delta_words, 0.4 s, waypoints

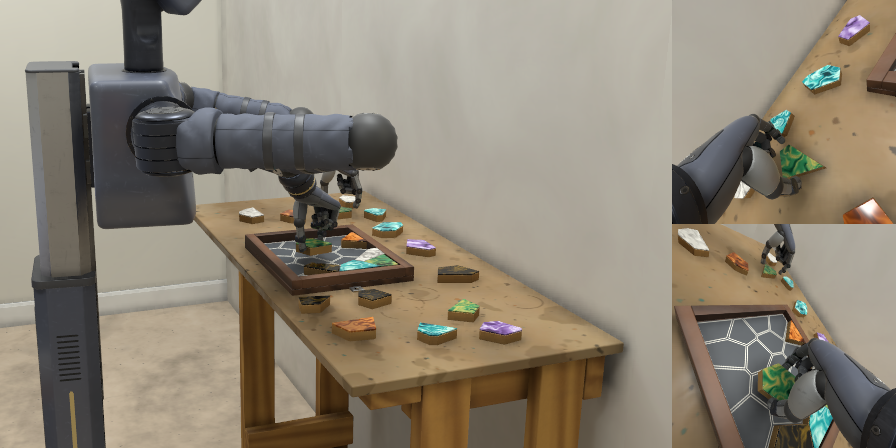R -41 567 1842, 0 100 0, 57 0 82, 31, tips 15 14 124, 15 76 125, 6 45 65, -10 41 58, -22 41 52. L 22 587 2235, -1 100 0, -100 -1 7, 38, tips 15 -10 124, 15 -82 125, 6 -43 74, -10 -41 66, -22 -39 60. Base. Camera 623, 0 28 96, 100 -1 0

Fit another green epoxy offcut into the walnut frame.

R right 1 down 21 tipaway 0 close 15t501507499i501492499m500500500r500500500l501499501 L right 1 down 17 tipaway 0 close 9t500495500i500508500m500500500r500500500l500500500 B500500500
